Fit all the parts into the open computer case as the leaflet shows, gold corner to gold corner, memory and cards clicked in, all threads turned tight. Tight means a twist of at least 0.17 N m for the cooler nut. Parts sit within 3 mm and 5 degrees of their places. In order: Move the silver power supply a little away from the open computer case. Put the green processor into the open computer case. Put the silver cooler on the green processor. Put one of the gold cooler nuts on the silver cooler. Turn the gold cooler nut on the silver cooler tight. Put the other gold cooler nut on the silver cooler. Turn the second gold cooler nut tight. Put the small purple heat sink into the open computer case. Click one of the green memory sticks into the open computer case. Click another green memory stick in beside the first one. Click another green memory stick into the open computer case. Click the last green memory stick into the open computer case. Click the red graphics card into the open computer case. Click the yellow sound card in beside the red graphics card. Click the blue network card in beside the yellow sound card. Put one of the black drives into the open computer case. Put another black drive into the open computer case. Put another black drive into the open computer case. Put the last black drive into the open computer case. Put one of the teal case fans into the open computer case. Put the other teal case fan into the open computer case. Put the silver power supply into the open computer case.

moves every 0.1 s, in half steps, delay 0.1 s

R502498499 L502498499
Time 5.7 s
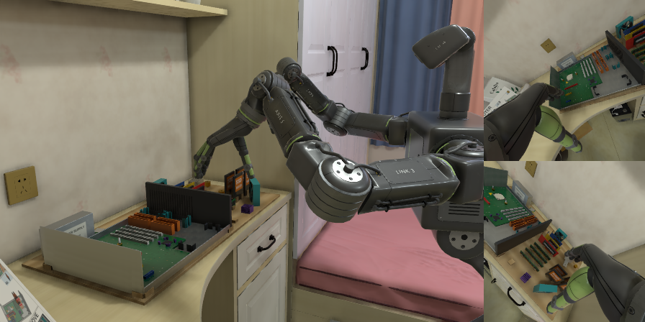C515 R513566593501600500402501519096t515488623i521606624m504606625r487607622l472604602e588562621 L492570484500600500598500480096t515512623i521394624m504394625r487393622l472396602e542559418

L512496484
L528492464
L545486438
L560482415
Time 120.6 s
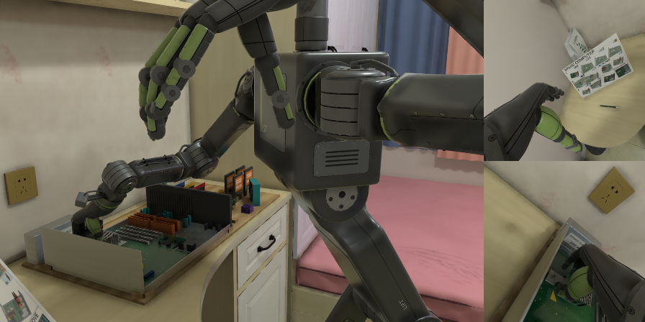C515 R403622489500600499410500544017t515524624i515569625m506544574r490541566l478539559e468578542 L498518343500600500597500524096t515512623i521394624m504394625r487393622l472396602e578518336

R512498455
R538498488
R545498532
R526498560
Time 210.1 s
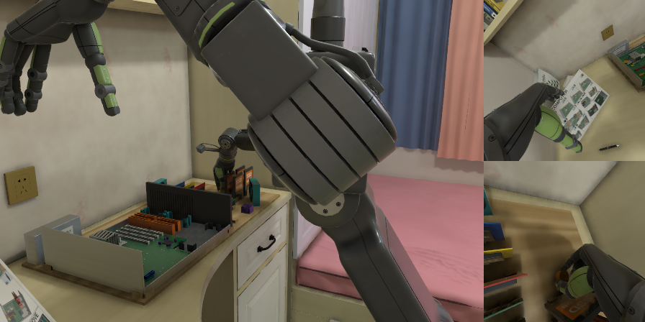C515 R481628625505598483468517593008t515530624i515563625m506543572r490540564l479539557e555571575 L451518374500600500596500472096t515512623i521394624m504394625r487393622l472396602e516518328

Rm500500497r500500497l501500498
R500492500m500500497r500500497l500500498
R500472500m500500497r500500497l500500498
R502450501
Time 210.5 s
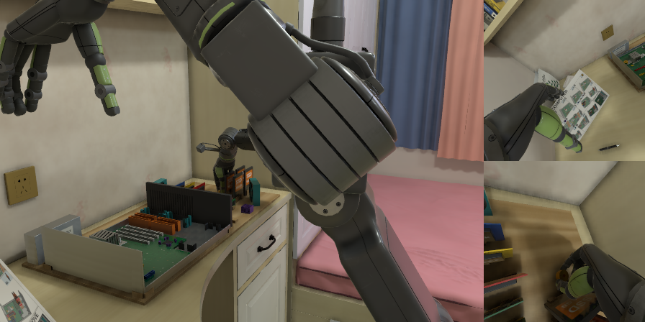C515 R481627625505598483468518593008t515530624i517563625m506543569r491540561l479539555e555571575 L451518374500600500596500472096t515512623i521394624m504394625r487393622l472396602e516518328

R503438499m500500497r500501497l500501498e511474518
R500432496
R486438474500492500500m500500497l500501498
R469446447500482500500t503521493r499501499
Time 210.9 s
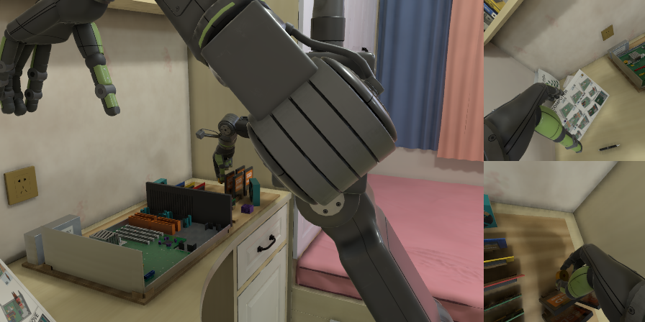C515 R480613623505599484466517593008t515530624i517563625m507544565r491541558l479541552e557566579 L451517374500600500596500472096t515512623i521394624m504394625r487393622l472396602e516518328

R454454418500470500500
R441462397500464500500m500501499r499501499l500501499
R437466388498462499500
R437464388498462499500
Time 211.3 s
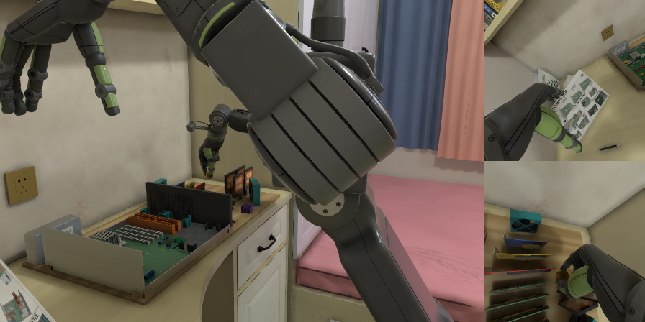C515 R468604602509599486444517581008t515530624i517563625m506544563r490542557l478542551e552567578 L451518374500600500596500472096t515512623i521394624m504394625r487393622l472396602e516518328

R437466386498460499500m500501499r500502499
R437468386500460500500
R437472386500460500500
R437480386497460501500
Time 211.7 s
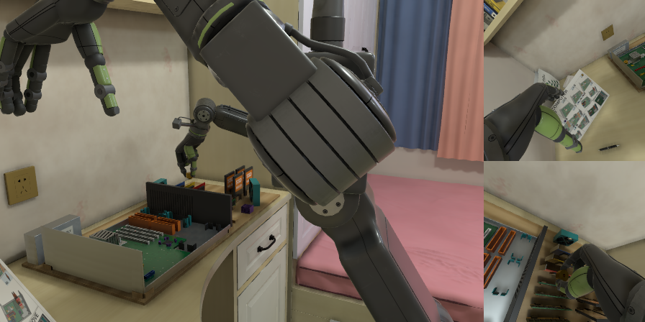C515 R456598580513598489425517564009t515530624i517563625m506545563r490543556l478542551e542569576 L450518374500600500596500472096t515512623i521394624m504394625r487393622l472396602e516518328

R437496386497462501500
R437510386500462500500
R437524386500460500500
R438532389497462501500
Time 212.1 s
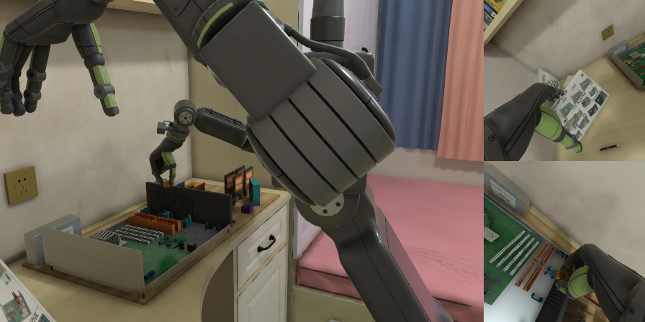C515 R440600551517598494408518535009t515530624i517563625m506545562r490543556l478542551e523573566 L450518374500600500596500472096t515512623i521394624m504394625r487393622l472396602e516518328

R440536390497462501500
R442536390499462502500t504521493
R443536393499462502500
R445534398499464502500
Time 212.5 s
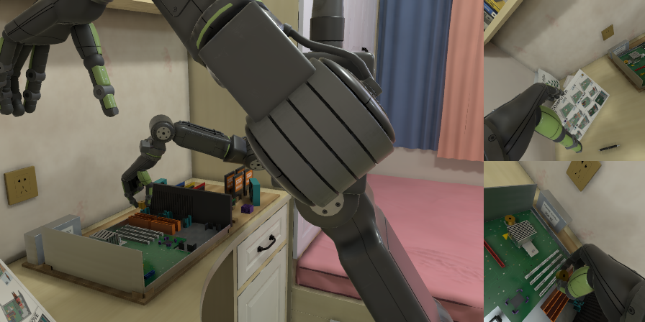C515 R428607530518598498402519510009t516530624i517563625m506545562r490543556l478542551e513575556 L450518373500600500596500472096t515512623i521394624m504394625r487393622l472396602e516518328

R454530413499470502500
R464526433499478502500
R482526463499488502500
R496522489
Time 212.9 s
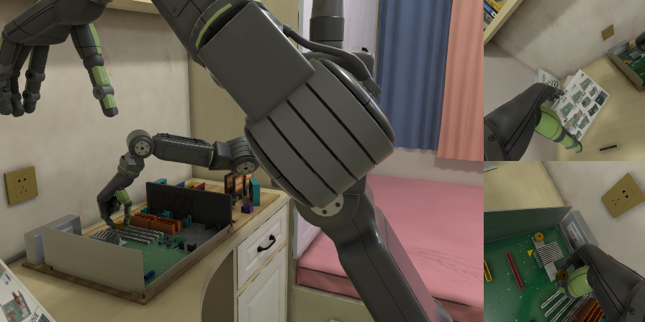C515 R418614512518598501402518489009t517530624i517563625m506545562r490543556l478542551e502575544 L450518373500600500596500472096t515512623i521394624m504394625r487393622l472396602e516518328

R504514502
R503502503499500502500
R503498503
hold
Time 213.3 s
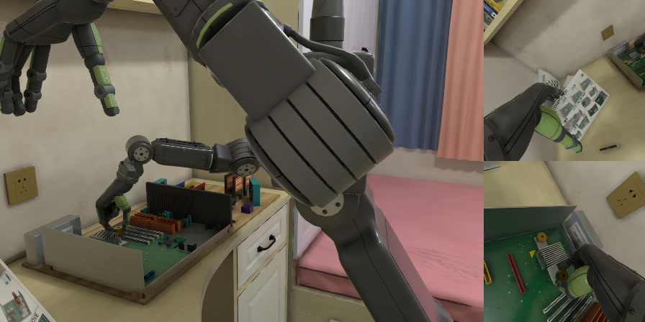C515 R418617512518598501402518488009t517530624i517563625m506545562r490543556l478542551e502576543 L450518374500600500596500472096t515512623i521394624m504394625r487393622l472396602e516518328

hold
hold
R503498503
hold
hold
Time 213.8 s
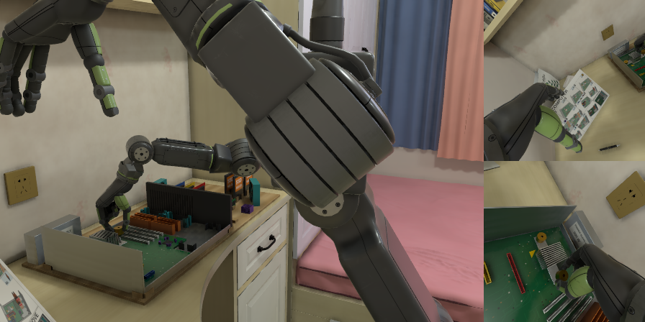C515 R418617512518598501402518489009t517530624i517563625m506545562r490543556l478542551e503576543 L450518373500600500596500472096t515512623i521394624m504394625r487393622l472396602e516518328

R504496502
hold
hold
R500502504
R499506506
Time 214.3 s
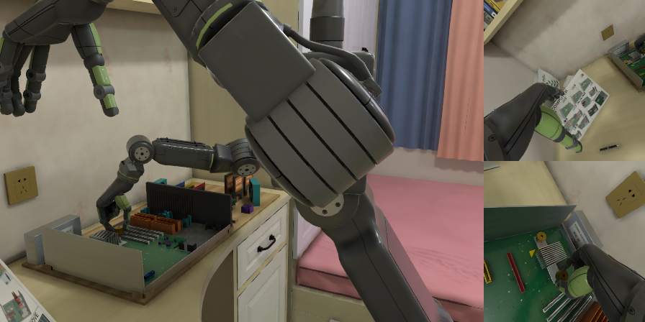C515 R418617512518598501402518489009t517530624i517563625m506545562r490543556l478542551e503576543 L450518373500600500596500472096t515512623i521394624m504394625r487393622l472396602e516518328

R500504504
R504502502
hold
hold
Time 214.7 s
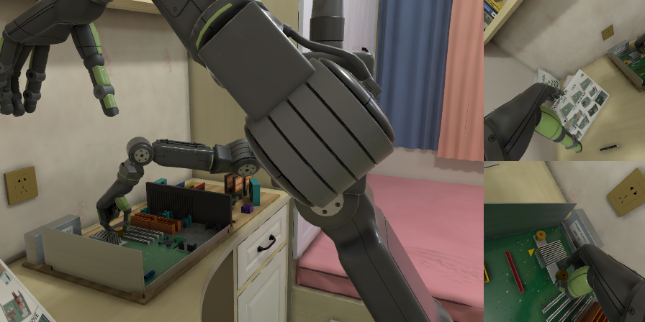C515 R418618513518598501402518488009t517530624i517563625m506545562r490543556l478542551e503576543 L450518374500600500596500472096t515512623i521394624m504394625r487393622l472396602e516518328

hold
R501500503
R499502502501500498500
R500504500
R502504501
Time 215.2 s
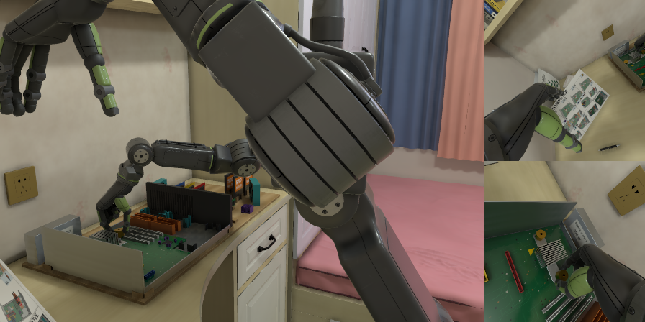C515 R418619513518598501402519489009t517530624i517563625m506545562r490543556l478542551e503576543 L450518374500600500596500472096t515512623i521394624m504394625r487393622l472396602e516518328

R504504502
hold
R504502502
hold
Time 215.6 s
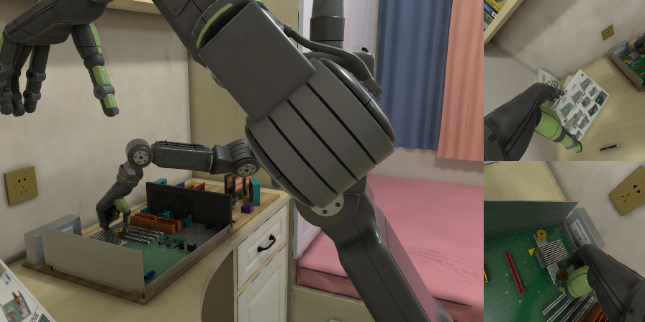C515 R418619513518598501402518489009t517530624i517563625m506545562r490543556l478542551e503576543 L450518373500600500596500472096t515512623i521394624m504394625r487393622l472396602e516518328

hold
hold
R504500502
R504504502
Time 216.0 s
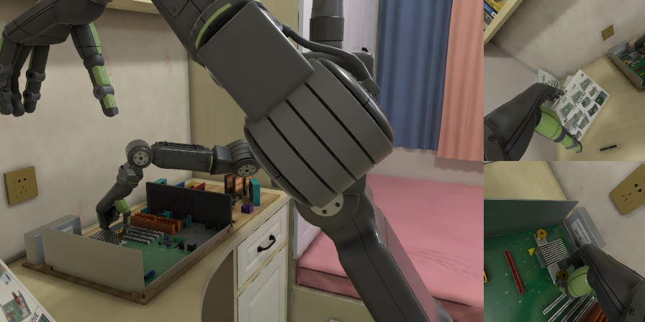C515 R418620513518598501402518489009t517531624i517563625m506545562r490543556l478542551e503576543 L450518374500600500596500472096t515512623i521394624m504394625r487393622l472396602e516518328

R504506502
R504504502
hold
hold
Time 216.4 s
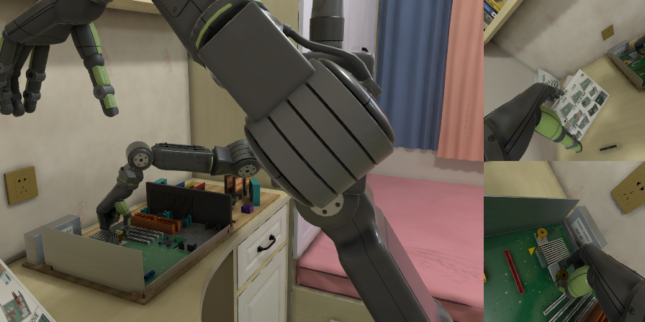C515 R418621513518598501402518489009t517531624i517563625m506545562r490543556l478542551e503577542 L450518373500600500596500472096t515512623i521394624m504394625r487393622l472396602e516518328

hold
R504500502500528500500
R504502502500558500500e500510480
R504500502500582500500
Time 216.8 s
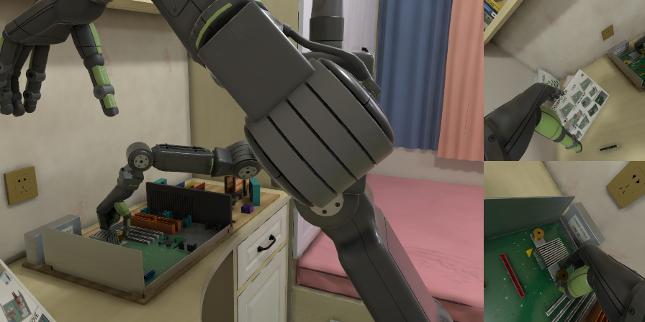C515 R418622513518598497402518509009t517530624i517563625m506545562r490543556l478542551e503578540 L450518374500600500596500472096t515512623i521394624m504394625r487393622l472396602e516518328

R503500503500600500500
R503500503500610500500
R504500502502604501500
R504500502503564499500
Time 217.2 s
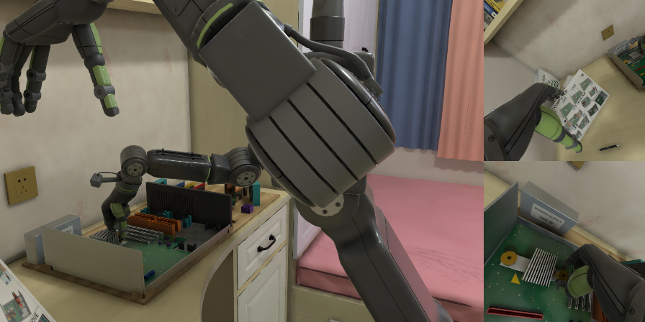C515 R417622513510598486436517575009t517530624i517563625m506545562r490543556l478542551e500580528 L450518373500600500596500472096t515512623i521394624m504394625r487393622l472396602e516518328

R504498500501524498500
hold
hold
R503500499t502516495i501484495
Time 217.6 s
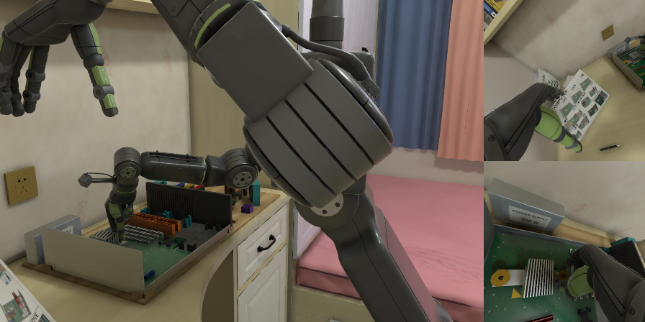C515 R417622513509598486444517581009t517530624i517563625m506545562r490543556l478542551e499579526 L450518374500600500596500472096t515512623i521394624m504394625r487393622l472396602e516518328

Rt500505499i500494499
Rt500499500i500501500
Rt500497500i501503500
Rt500495500i501504500
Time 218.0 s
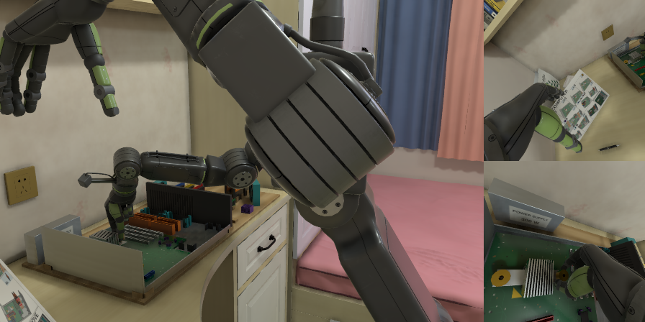C515 R417622513510598486444517581011t516529624i516565626m506545562r490543556l478542551e499579526 L450518373500600500596500472096t515512623i521394624m504394625r487393622l472396602e516518328

Rt500496500
Ri500502500
Rm500499503r500498502l500499502
R502496501501496503500t499499500i499501500m500498507r500499504l500499503
R503496499514478513500m500498508r500498507l501498506
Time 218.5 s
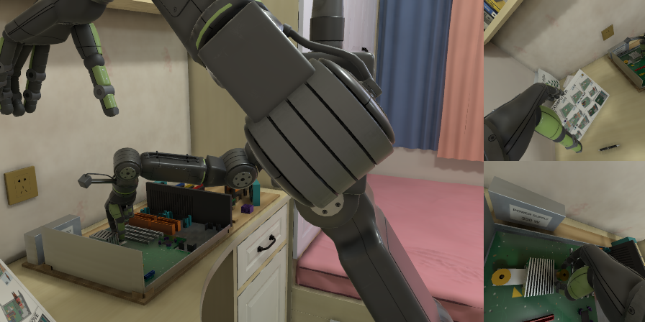C515 R418622513510598485444518581017t516525624i517569626m506545563r490543556l478542551e499579525 L450518373500600500596500472096t515512623i521394624m504394625r487393622l472396602e516518328

R505496498527458523500i499500500m500499507l500499504e534520537
R506496496519448517500m500500505r500500504
R505498498506448507500i499500500m500500502r500500502l500500502
R507498499499460502500m500501502r500500502
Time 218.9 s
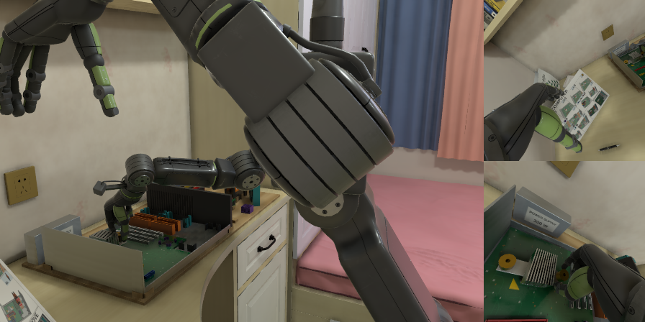C515 R418622513501600500423501564017t516524624i516569626m507543572r490541563l478540556e505582532 L450518373500600500596500472096t515512623i521394624m504394625r487393622l472396602e516518328

R513498499500472500500
R522498510500484500500r500500502l501500501
R522498523r500499501
R501498531r500499501l500500501
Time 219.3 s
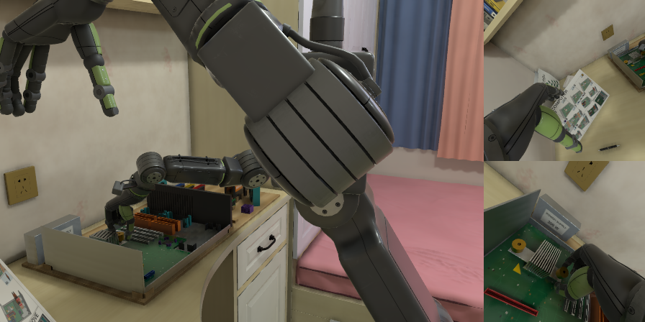C515 R420622513500600500410500545019t516524624i515572626m507544574r490541565l478540558e509583539 L450518373500600500596500472096t515512623i521394624m504394625r487393622l472396602e516518328

R473498521i500497499
R459498484i500499499l500499501
R466498449
R498496446e486500474
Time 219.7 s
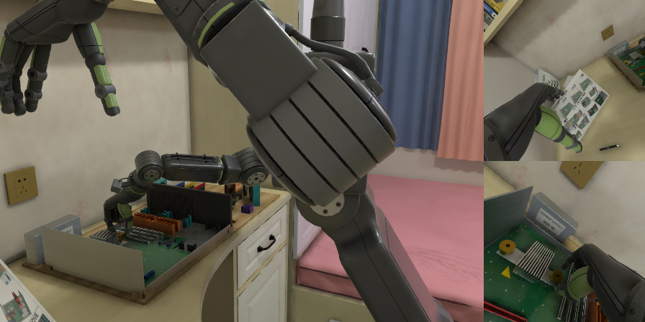C515 R415622514501600500411501545022t511520625i515569625m507544574r490540566l478539559e505581536 L450518374500600500596500472096t515512623i521394624m504394625r487393622l472396602e516518328

R530496472t503505500
R546498519
R537498554t500501500
R505500557
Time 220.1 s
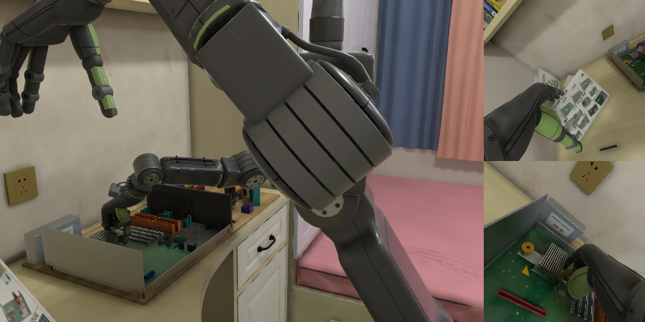C515 R419622509500600500410500544018t515524624i516570625m507544574r490540566l478539559e508583537 L450518373500600500596500472096t515512623i521394624m504394625r487393622l472396602e516518328

R476500533
R459496484
R467498446
R499496445t504502500
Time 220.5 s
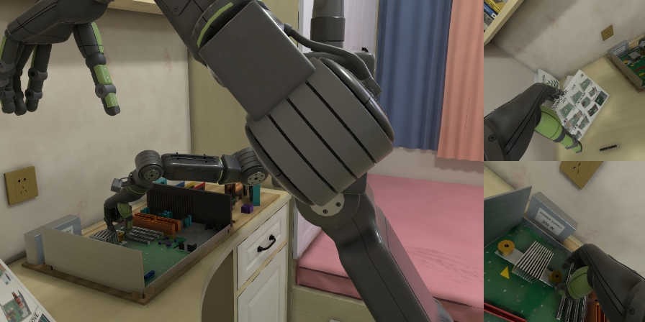C515 R416622516501600500411501545019t511523624i515570625m507544574r490540566l478539559e507582539 L451517374500600500596500472096t515512623i521394624m504394625r487393622l472396602e516518328

R528496471t505505500
R545500518t501501500e532512530
R538498557
R505498557
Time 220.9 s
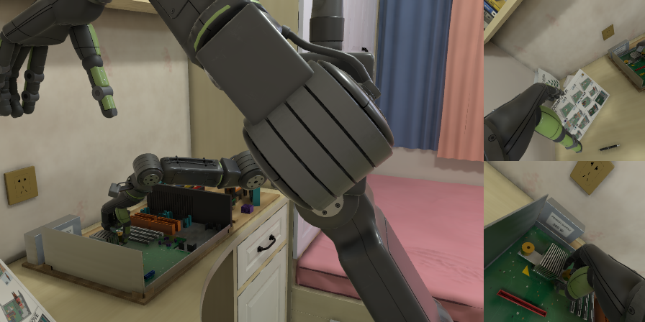C515 R419622509500600500410500545018t516525625i516570625m507544574r490540566l478539559e508583537 L450518373500600500596500472096t515512623i521394624m504394625r487393622l472396602e516518328

R475500530
R459496484i500499500
R467498446
R499498445
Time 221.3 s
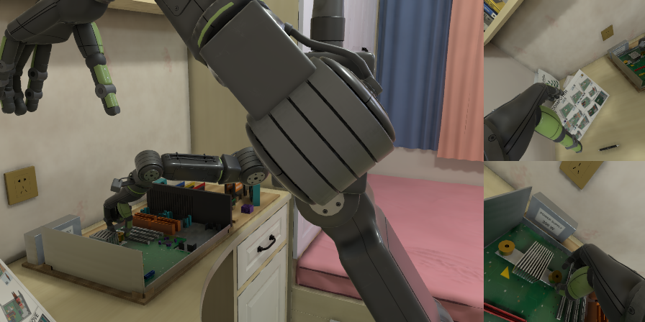C515 R416622516501600500411501545020t512522625i515570625m507544574r490540566l478539559e507581539 L451518374500600500596500472096t515512623i521394624m504394625r487393622l472396602e516518328

R530496472t504505499
R546498519
R538498557e533506548
R505500557t499499500e508492535
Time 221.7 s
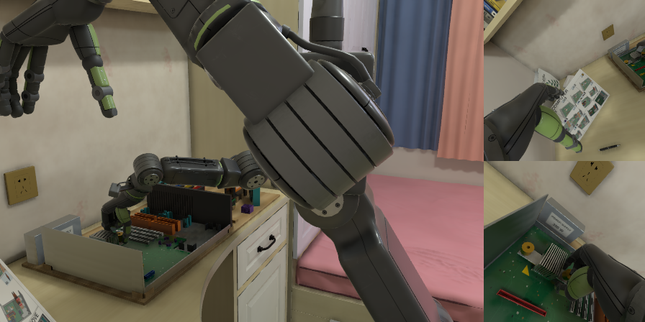C515 R420622509500600500410500545018t515525624i516571625m507544574r490540566l478539559e508584537 L450518373500600500596500472096t515512623i521394624m504394625r487393622l472396602e516518328

R475500530i499494500
R459496484i500498500
R467498448i500499500
R499496445t504502501
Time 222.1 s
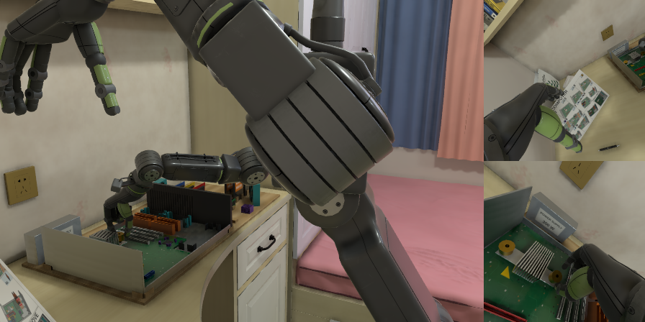C515 R416622516500600500411501545019t512522624i515569626m507544574r490540566l478539559e506581539 L451517374500600500596500472096t515512623i521394624m504394625r487393622l472396602e516518328

R530496472t505505500
R545500518t502502500
R537498554t500501500
R505500557
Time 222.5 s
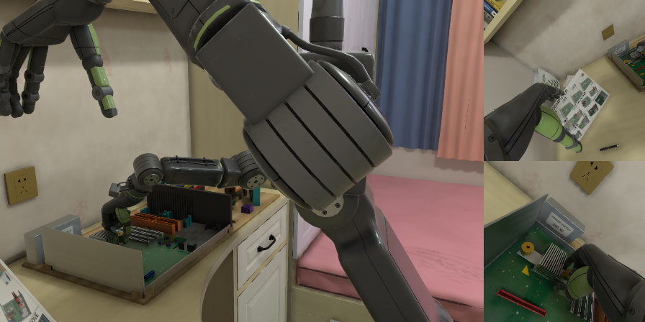C515 R420621511499600500410500544019t516525624i516574626m507544574r490540566l478539559e510584540 L450518373500600500596500472096t515512623i521394624m504394625r487393622l472396602e516518328

R476500533
R459496484
R467498446e461486460
R499496445
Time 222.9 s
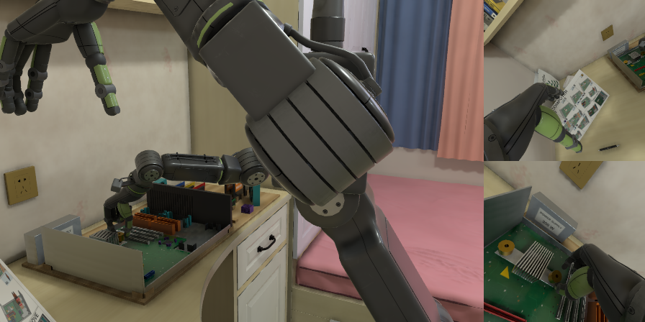C515 R415622514501600500411501545022t510520625i515569625m507544574r490540566l478539559e505581536 L450518374500600500596500472096t515512623i521394624m504394625r487393622l472396602e516518328

R529496474t504504499
R545500518
R537498554
R506498555
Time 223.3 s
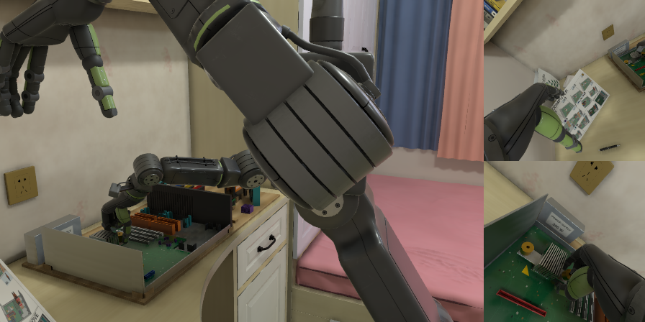C515 R419622510500600500410500545018t515525624i516571626m507544574r490540566l478539559e508583538 L450518373500600500596500472096t515512623i521394624m504394625r487393622l472396602e516518328

R475500530t499500500
R459496484
R467498448
R499496445t504502500
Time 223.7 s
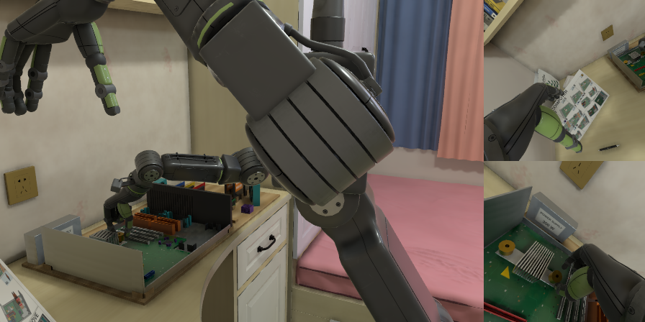C515 R416622516501600500411501545019t511522624i515569625m507544574r490540566l478539559e507581539 L451518374500600500596500472096t515512623i521394624m504394625r487393622l472396602e516518328

R530496472t505505500
R545500518t502501500e532512530
R536498556t500501500
R505498557t499500500
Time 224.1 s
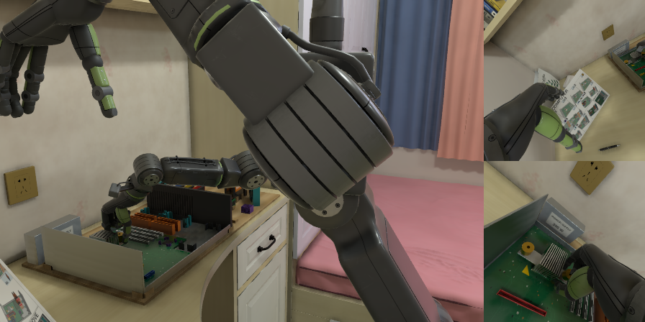C515 R420621511499600500410499544019t516525624i516574626m507544574r490540566l478539559e510583540 L450518373500600500596500472096t515512623i521394624m504394625r487393622l472396602e516518328

R476502533
R459498484
R467496446
R499496445t504502500
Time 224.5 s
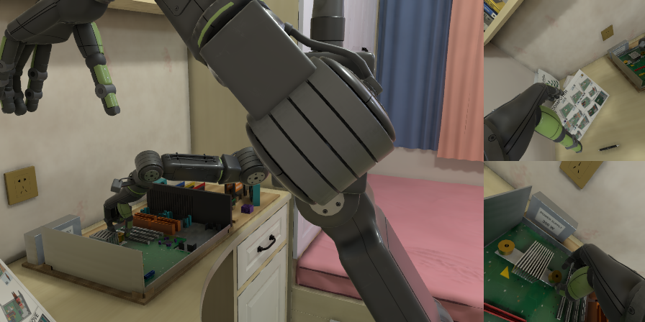C515 R415622514501600500411501545022t510520624i515569625m507544574r490540566l478539559e505581536 L450518374500600500596500472096t515512623i521394624m504394625r487393622l472396602e516518328

R530496472t505505500
R545498518
R537498554t501500500
R505500557t499500500e509492533
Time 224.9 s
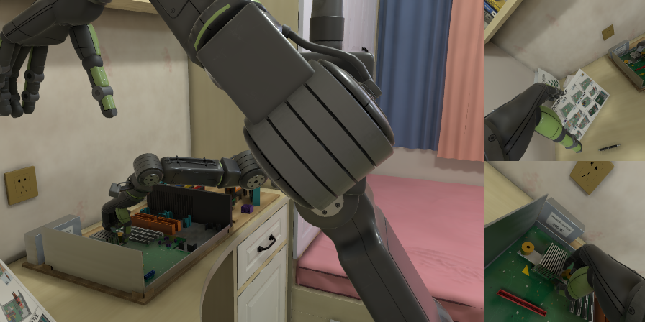C515 R420621511499600500410500544019t516525624i516574626m507544574r490540566l478539559e510584539 L450518373500600500596500472096t515512623i521394624m504394625r487393622l472396602e516518328

R476500533
R459496484
R467498446
R499496445t504502500
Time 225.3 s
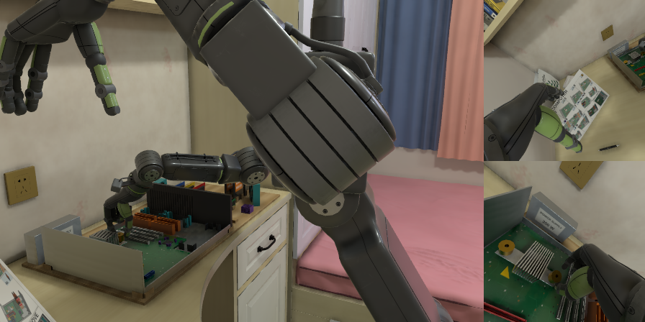C515 R415622514501600500411501545021t510520625i515569625m507544574r490540566l478539559e505581536 L450518374500600500596500472096t515512623i521394624m504394625r487393622l472396602e516518328

R530496472t505505500
R545500518t502501500
R536498556
R505498557t499500500
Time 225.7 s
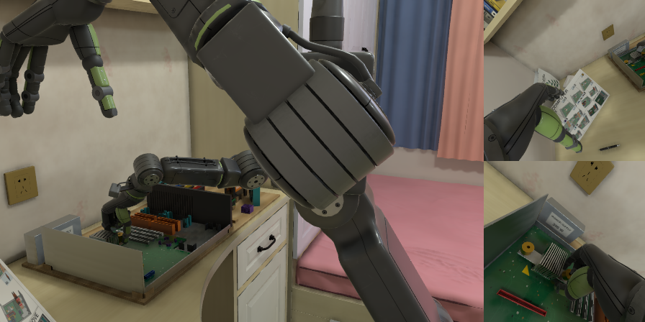C515 R419622509500600500410500545018t516525625i516570626m507544574r490540566l478539559e508583537 L450518373500600500596500472096t515512623i521394624m504394625r487393622l472396602e516518328

R476500533
R459496484e462482478
R467498446
R499496445t504502500
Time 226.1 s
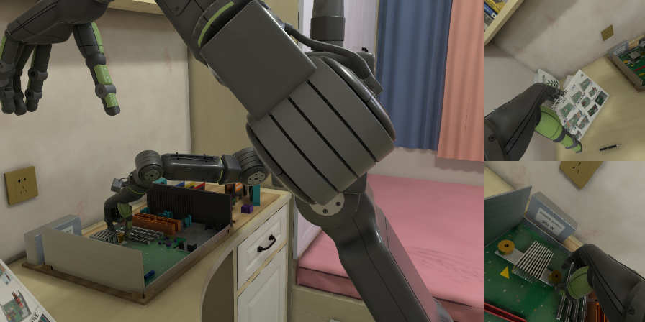C515 R415622514501600500411501545022t510520625i515569625m507544574r490540566l478539559e505581536 L450518374500600500596500472096t515512623i521394624m504394625r487393622l472396602e516518328

R526496466t506505499
R530500487t502501500
hold
Rt499500500
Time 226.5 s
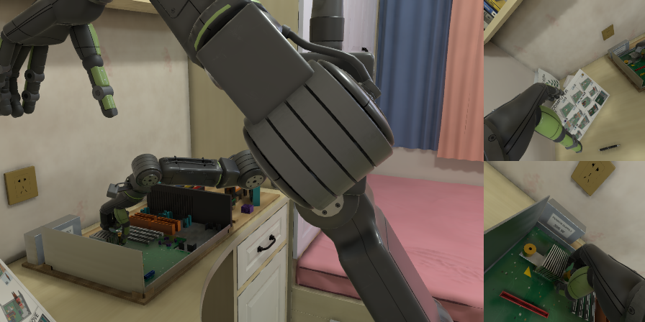C515 R419622507500600500411500545017t516524624i515569625m507544574r490540566l478539559e507583535 L450518373500600500596500472096t515512623i521394624m504394625r487393622l472396602e516518328

Rt499500500
hold
hold
hold
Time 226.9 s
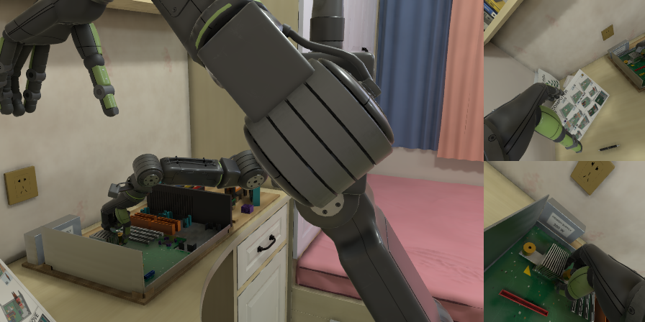C515 R418622507500600500411500545017t515524624i515569625m507544574r490540566l478539559e507583535 L450518373500600500596500472096t515512623i521394624m504394625r487393622l472396602e516518328

R502498501
hold
hold
R517496530
